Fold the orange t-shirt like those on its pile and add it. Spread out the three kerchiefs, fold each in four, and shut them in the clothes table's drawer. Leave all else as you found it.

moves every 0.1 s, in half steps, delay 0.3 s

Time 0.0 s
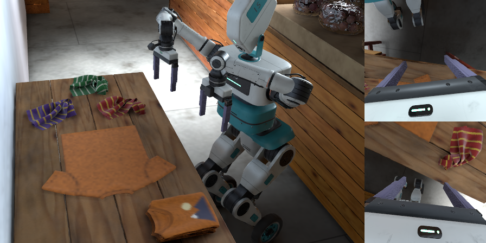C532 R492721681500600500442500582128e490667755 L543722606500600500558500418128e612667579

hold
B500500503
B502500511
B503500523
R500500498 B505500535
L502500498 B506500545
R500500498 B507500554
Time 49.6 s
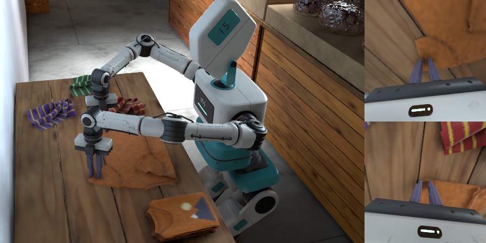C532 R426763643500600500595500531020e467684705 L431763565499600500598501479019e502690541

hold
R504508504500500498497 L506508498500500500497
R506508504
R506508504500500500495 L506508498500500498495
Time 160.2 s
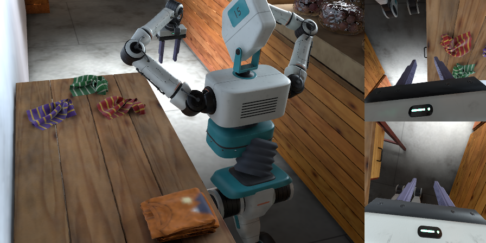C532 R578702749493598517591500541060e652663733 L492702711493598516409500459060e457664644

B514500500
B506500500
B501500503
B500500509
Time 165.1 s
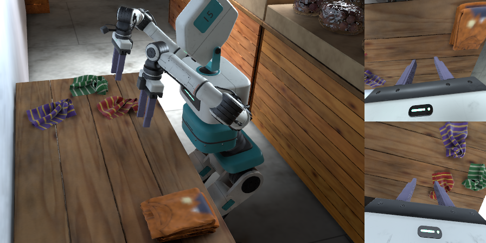C532 R440701658483598493462500593060e461661732 L476700570484598493538500408060e543661535

R500458500e500460500 L500458500e500460502
R500470500e498464502 L500470500e500464498
Re498478504 L500486500e502478496
hold
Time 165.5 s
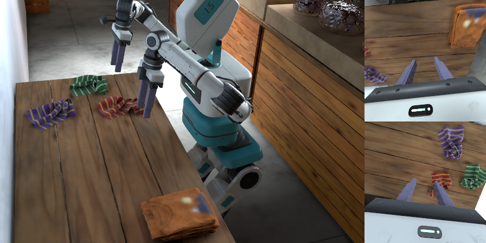C532 R440690658483598493462500593060e461651732 L476690570484598493538500408060e543652535

hold
R500498500
hold
B500500499
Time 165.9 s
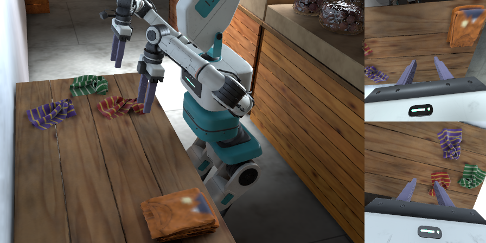C532 R440687658483598493462500593060e461648732 L476687570484598493538500408060e544649535

B500500492
B500500478
R500500502 L498500502 B500500462
B500500449
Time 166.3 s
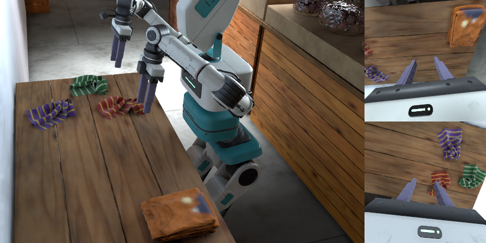C532 R440687659483598494462499593060e461648733 L475687571484598493538500408060e542649535

L498500502 B500500439
R500500502 B500500433
B500500430
B500500432
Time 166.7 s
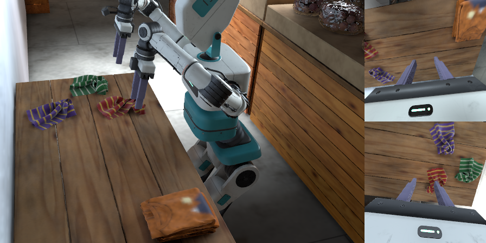C532 R441687673482598496474500597060e473648746 L465687581483598495526500403060e525649538

B500500437
B500500446
B500500458
B500500473
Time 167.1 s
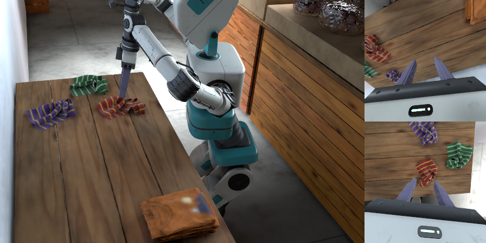C532 R447687696482598499495500600060e494648760 L451687601483598499506500400060e501649546

R500500498 B500500488
R500500496 L502500498
hold
hold
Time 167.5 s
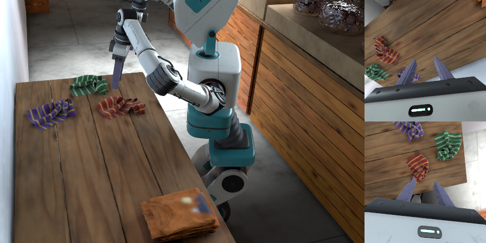C532 R452687708482598501506500600060e503648765 L446687613483598501494500400060e491649552

hold
R502522500498514496497 L496528522500510496496
R504546498497526492500 L490556547497518492492
R502556496497532490500 L486568557497522490500
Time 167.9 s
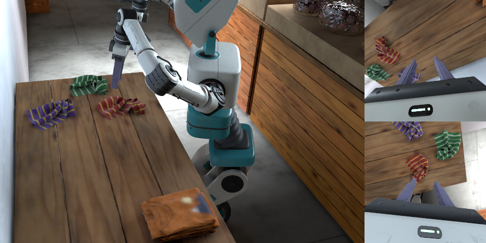C532 R452687708482598502506500600060e503648765 L446687613482598501494500400060e492649551

R504554494495532490496 L488566555497522490488
R509554491495532490500 L490564553497522492500e465514537
R509554489495532490500 L490564555499522492496e465514539
R509554489495530490500 L490562555499522492500
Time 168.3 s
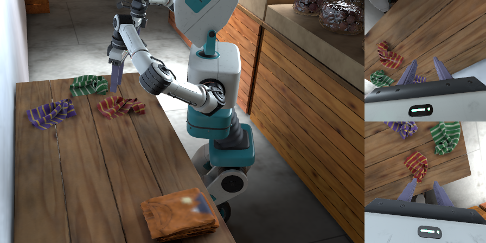C532 R452695707487599503522500597057e501650765 L444697621487599501483499401052e485651556

R509554487495530492496e492510501 L490562553497522490496
R509554487495532492500e492510499 L490560553497520492500
R509552485495532490500e490512499 L490560553500520494500
R513554481491530491500e490518505 L490558553500520496500
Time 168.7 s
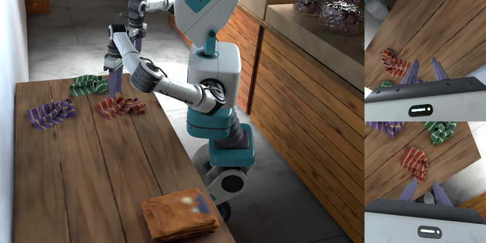C532 R455709705495600502548501588050e498654766 L442713634496600501465499406040e475656568

R512556479489530493500e495520510 L490558553500518498496
R514554477487530493500 L490558555500516500500
R518554473487530493500 L490558555502516502500
R520556468487530493500 L488556553502516502500
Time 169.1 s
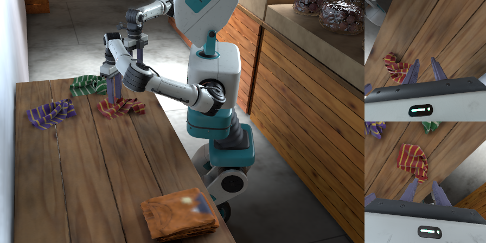C532 R457721701502600497567501574050e496657766 L439726646501600499451500413036e468662579

R519556464489530491500 L490554553502516502496
R521554462489530491500 L490554555500516500500
R523554460487530493500e494516502 L490554553500516500500
R525556460487530493500 L492554555502516502500
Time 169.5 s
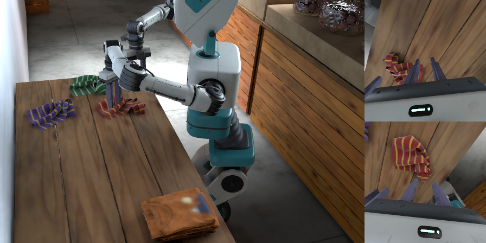C532 R461733695506599488583502556050e494662768 L437739658500600500441500419032e463669589

R525552462487528493500 L492548551502514502500
R516530475492516497500 L494530531
L497510510500502502497
R500500498500500500500
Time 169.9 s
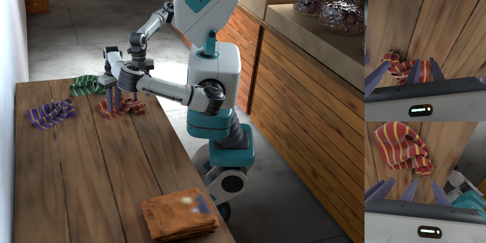C532 R466745686508597478593500536050e492666768 L435750670501600500431500427032e461676601

hold
hold
hold
hold
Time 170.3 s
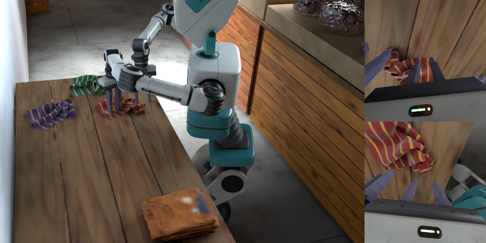C532 R468748684508597475595500531050e492667768 L435753672500600500430500429029e461677603

hold
R500510500 L502508500
R500522498 L502516500
R502528498 L500520500e500502500
R502528498 L500520500
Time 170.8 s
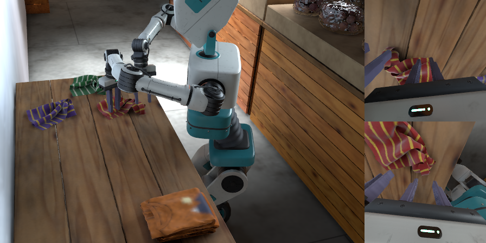C532 R467749684508597475595500531050e492667768 L435753672500600500430500429029e461677603

R502526496 L500518500
R500528498 L500520500
R500528498 L500520500
R500526496 L500518500
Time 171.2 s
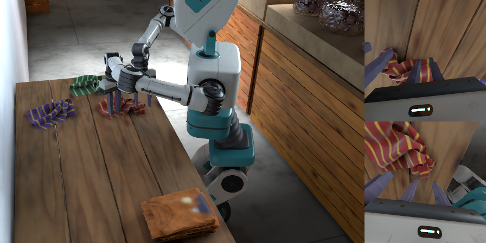C532 R468755683508597475595500532050e490670767 L435758672500600500430500429029e461678603

R502526496 L500518500
R500524498 L500518500
R500514500
L502504500
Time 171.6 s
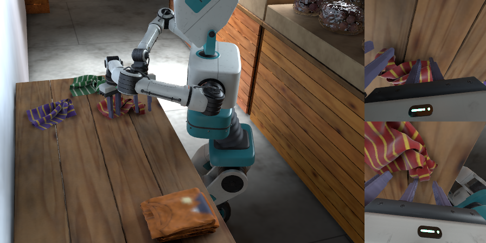C532 R468761683508597475595500532050e488672766 L435762672500600500430500429029e461681603

R500500500
L500500500
hold
hold
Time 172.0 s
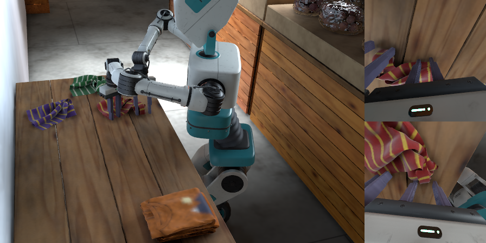C532 R468763682508597475595500531050e488673766 L435763672500600500430500429029e460681603

L500498500
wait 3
R500502500
R500504500 L500502500
R502504498 L500504500
R500504498 L500506500
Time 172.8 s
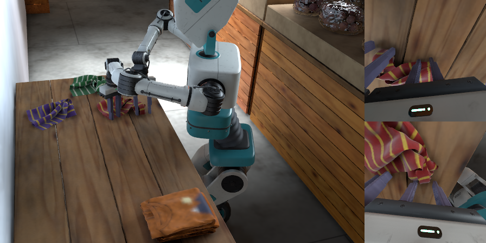C532 R468763682508597475595500532050e488673766 L435763672500600500430500429029e460681603

R500506498
R500506498 L500504500
R500508498500502500492 L500506500500502498497
hold
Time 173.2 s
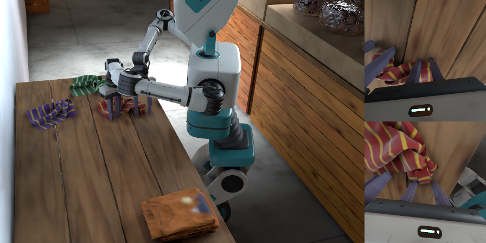C532 R468763682508597475595500532050e487674765 L435764672500600500430500429029e460682603

R502506500 L500506500500500500500
hold
hold
L500504500
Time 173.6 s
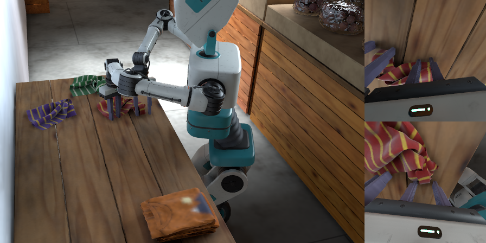C532 R468763682508597476595500531043e487673765 L435764672500600500429500429029e460682603

R500506498498500500493 L500504500500500498496
R498506498
R494504496500500500493 L500504500500500500496
R492506497 L500506500
